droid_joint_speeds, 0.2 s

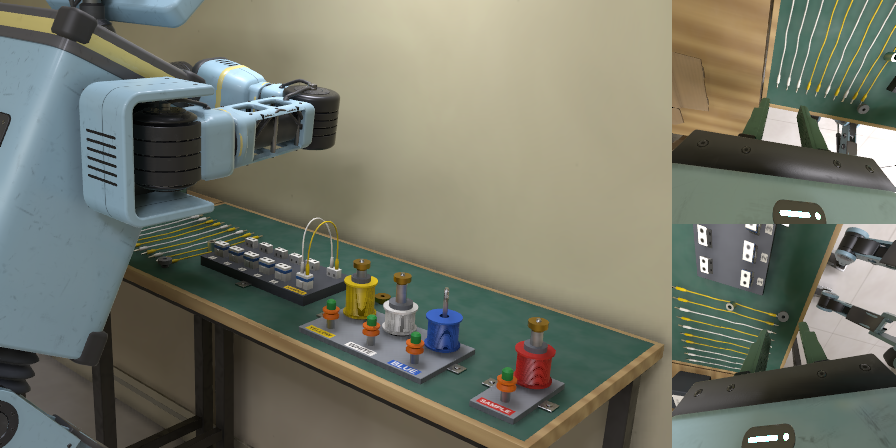R joints 117 -4 -85 101 -90 95 -15, 341 107 165, 0 0 -100, -86 -51 0, 41. L joints 131 82 -100 132 94 -92 50, 360 365 161, -1 0 -100, 0 -100 0, 39. Torso joints 396. Base. Camera -597 -1181 605, 70 65 -30, 69 -73 3

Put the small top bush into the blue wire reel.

[0.00, 0.01, 0.00, 0.02, 0.00, 0.00, 0.01, 0.63, 0.00, 0.00, 0.00, 0.01, 0.00, 0.00, 0.01, 0.64, 0.000, -0.023, 0.088, 0.00]
